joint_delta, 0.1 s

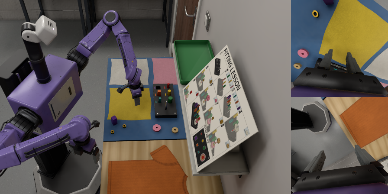R joints 152 58 52 120 88 111 -74, 390 -230 251, -1 0 -100, 100 0 -1, 94. L joints 151 56 24 129 -53 -77 113, 405 269 89, 4 3 -100, -64 77 0, 44. Torso joints 655. Base. Camera 851 -734 1367, -24 61 -75, 93 38 2

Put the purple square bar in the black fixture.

R499500500501500499502500 L488445536540517542598500 T501
